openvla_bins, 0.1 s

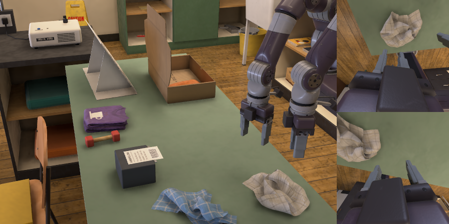R 281 78 1330, 2 88 48, -68 -34 65, 71. L 360 105 1141, 3 88 47, 5 -47 88, 32. Base. Camera 815, -1 -89 -47

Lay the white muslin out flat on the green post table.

127 131 125 128 116 121 188 128 129 126 129 135 132 87 128 128 128
